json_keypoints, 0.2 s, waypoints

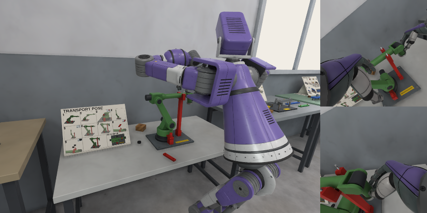R 503 -195 306, 10 74 -66, 96 -25 -13, 10, tips 14 34 125, 24 59 125, 7 58 125, -10 40 66. L 389 10 421, 0 0 -100, -99 14 0, 67, tips 15 -6 124, 24 -87 125, 7 -88 125, -10 -41 66. Base. Camera -410 723 614, 79 -54 -29, -55 -83 4
{"right": {"points": [490.9, -283.7, 385.3, 489.2, -191.2, 307.5, 517.7, -198.6, 303.7], "thumb": [13.8, 33.9, 124.8], "index": [24.0, 59.1, 125.3], "middle": [6.5, 58.1, 125.3], "ring": [-9.9, 40.2, 65.9]}, "left": {"points": [388.5, 9.7, 541.2, 346.0, 16.3, 421.1, 431.7, 4.1, 421.3], "thumb": [14.8, -5.9, 124.4], "index": [23.7, -87.4, 125.4], "middle": [6.6, -87.5, 125.5], "ring": [-9.8, -40.5, 66.1]}, "base": [0.0, 0.0, 0.000]}

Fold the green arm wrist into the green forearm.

{"right": {"points": [491.5, -277.1, 375.6, 491.3, -181.6, 301.7, 517.4, -188.2, 298.0], "thumb": [14.8, 35.3, 124.6], "index": [23.8, 58.1, 125.1], "middle": [6.5, 58.3, 125.4], "ring": [-9.9, 40.2, 66.0]}, "left": {"points": [389.0, 10.2, 541.1, 346.7, 16.7, 421.0, 432.0, 4.5, 421.2], "thumb": [14.7, -5.4, 124.4], "index": [23.7, -86.7, 125.4], "middle": [6.6, -87.4, 125.5], "ring": [-9.8, -40.5, 66.2]}}
